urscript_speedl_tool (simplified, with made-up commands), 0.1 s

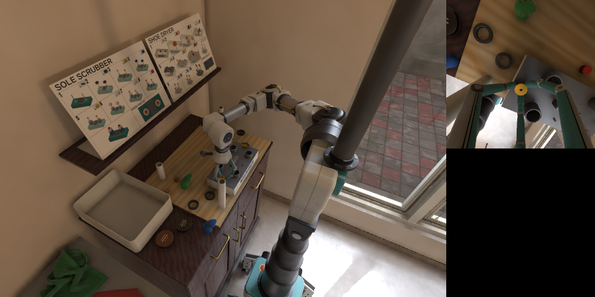R -5 924 754, 1 100 4, 52 -4 85, 22, tips 0 -17 198, 16 8 199, -15 9 199. Base. Camera 1019, 0 69 72, 100 0 0

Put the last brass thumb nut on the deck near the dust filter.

speedl(in_tool([0.003, -0.011, -0.001, 0.09, 0.00, 1.95]), a=5)
rq_move(245)
set_thumb([0.000, 0.000, 0.000])
set_index([0.000, 0.000, 0.000])
set_middle([0.000, 0.000, 0.000])
set_base([0.000, 0.000, 0.00])
